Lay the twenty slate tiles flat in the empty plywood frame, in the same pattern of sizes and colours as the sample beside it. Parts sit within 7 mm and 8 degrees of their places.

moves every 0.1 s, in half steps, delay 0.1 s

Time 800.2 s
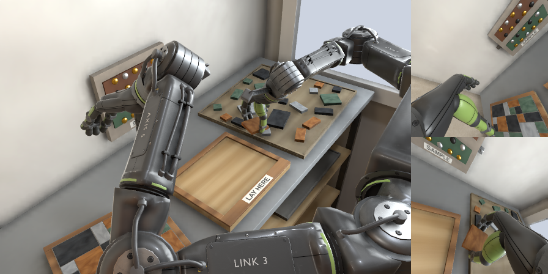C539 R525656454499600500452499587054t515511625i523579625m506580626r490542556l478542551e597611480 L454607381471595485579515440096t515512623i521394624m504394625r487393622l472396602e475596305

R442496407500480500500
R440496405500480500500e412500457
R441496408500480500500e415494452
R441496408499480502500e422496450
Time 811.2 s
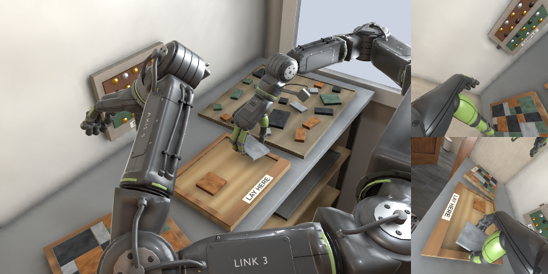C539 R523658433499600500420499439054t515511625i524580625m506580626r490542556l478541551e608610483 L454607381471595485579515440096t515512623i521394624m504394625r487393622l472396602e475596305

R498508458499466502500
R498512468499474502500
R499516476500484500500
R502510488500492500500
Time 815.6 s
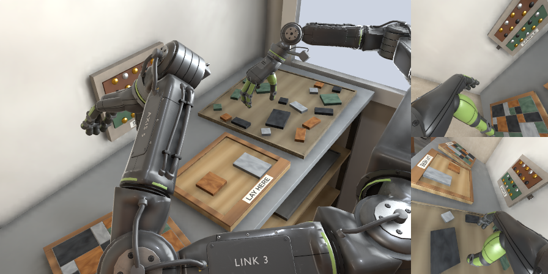C539 R538657496499600499406498467071t515504625i524590625m506590626r490540566l478539559e630610483 L454607381471595485579515440096t515512623i521394624m504394625r487393622l472396602e475596305

R520496606500524500500e489496501
R521500604500522500500
R519502600503520500500
R518512586503518500500
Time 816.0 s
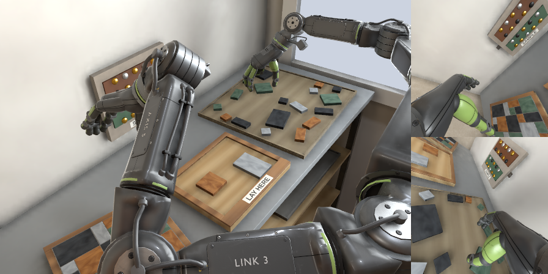C539 R543658519498600499401498483071t515504625i524590625m506590626r490540566l478539559e626610483 L454607381471595485579515440096t515512623i521394624m504394625r487393622l472396602e475596305

R514520568501516498500
R510526544501512498500
R505526522503508500500
R502516507
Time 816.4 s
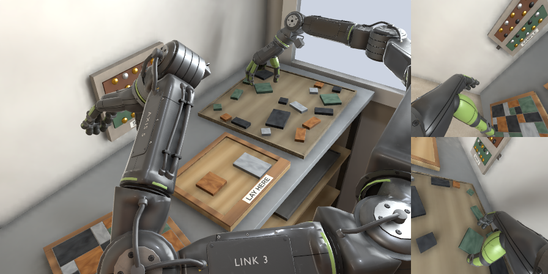C539 R545663530499600499400499492071t515504625i524590625m506590626r490540566l478539559e622612483 L454607381471595485579515440096t515512623i521394624m504394625r487393622l472396602e475596305

hold
R500498497500500500500
hold
hold
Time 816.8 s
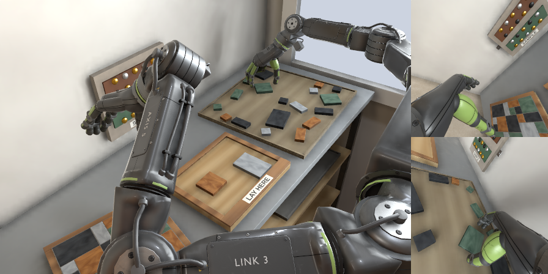C539 R545664531499600499400499492071t515504625i524590625m506590626r490540566l478539559e621612483 L454607381471595485579515440096t515512623i521394624m504394625r487393622l472396602e475596305

hold
hold
R501496496
hold
R501496496
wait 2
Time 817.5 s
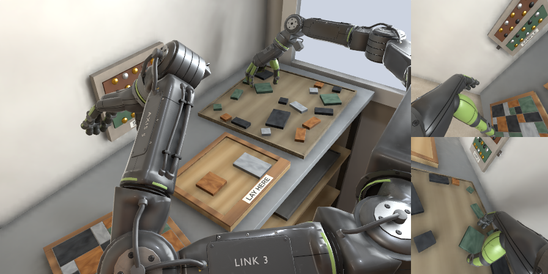C539 R545664530499600499400499492071t515504625i524590625m506590626r490540566l478539559e622612483 L454607381471595485579515440096t515512623i521394624m504394625r487393622l472396602e475596305

R500506497t500503500i500495500m500495500
R501516496
R501520496i500495500m500495500
R500514497t500503500i500495500m500495500
R500508497i500495500m500495500
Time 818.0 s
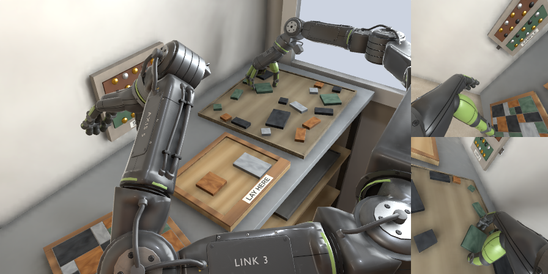C539 R545668530499600499400499492064t515506625i524585625m506585626r490540566l478539559e621614483 L454607381471595485579515440096t515512623i521394624m504394625r487393622l472396602e475596305

Rt500503500i500495500m500495500
R503500497500500500500i500495500m500494500
Rt500503500i500495500m500494500
Rt500504500i500495500m500494500
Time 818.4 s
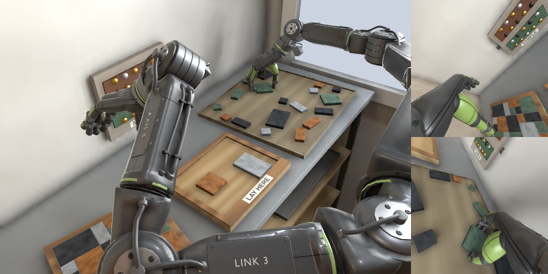C539 R545668530498600499400498492057t515508625i524579625m506579626r490540566l478539559e621614483 L454607381471595485579515440096t515512623i521394624m504394625r487393622l472396602e475596305

Rt500503500i499499500m500499499
Rt501509500i499498500m500497499r500501498l501500499
Rt501514499i499495499m500495498r500500497l501500497
R501490498
R501476496t501514499i500493499m500493499r500500497
R496458486502496501500r500500497l501500498e506482502
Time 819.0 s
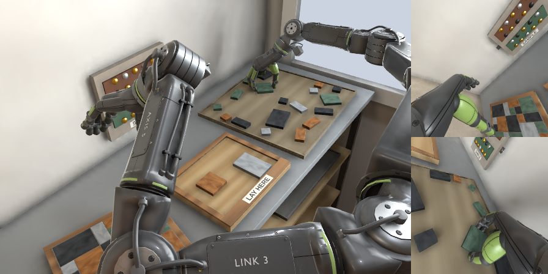C539 R545667530499600499400499492054t515509625i524578625m506578625r491540563l479539556e622613483 L454607381471595485579515440096t515512623i521394624m504394625r487393622l472396602e475596305

R494450472502492501500l501501498e510476503
R486454445500488503500r500500497l500501498
R479468421499486502500l500500498
R472480405499484502500r499501497l500500498
